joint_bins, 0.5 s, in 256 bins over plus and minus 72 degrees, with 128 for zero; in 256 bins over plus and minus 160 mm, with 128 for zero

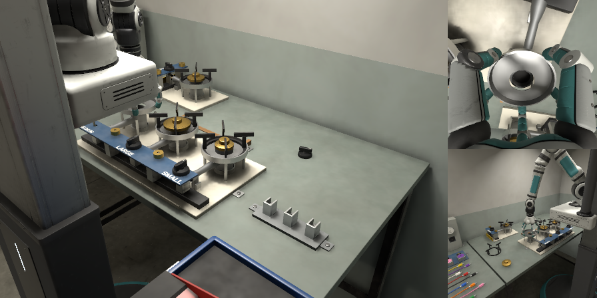R joints -38 31 134 0 15 -9, 342 224 91, 0 0 -100, 67 74 0, 116, tips 0 -67 147, 62 -21 146, 39 53 147, -39 54 147, -64 -21 147. Torso joints 787. Base. Camera -333 -710 589, 65 56 -51, 65 -76 0

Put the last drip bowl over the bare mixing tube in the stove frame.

128 133 127 128 124 128 164 128 128 128 128 128 128 128 128 128 128 128 128 128 128 128 128 128 128 128
